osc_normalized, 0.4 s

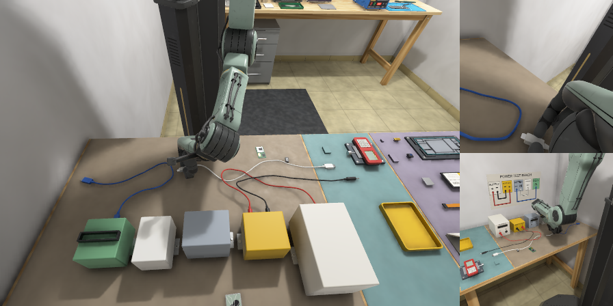R 130 -408 14, -14 -21 -97, -82 58 0, 1, tips 22 41 128, 24 68 131, 8 54 77, -13 52 68. Base. Camera 453 -672 564, -33 56 -76, 84 54 3

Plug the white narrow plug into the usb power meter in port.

[0.020, -0.001, 0.156, -0.037, 0.015, 0.444, 1.00, 0.004, 0.012, -0.003, 0.007, -0.011, -0.009, 0.000, 0.000, 0.000, 0.000, 0.000, 0.000, 0.000, 0.000, 0.000]
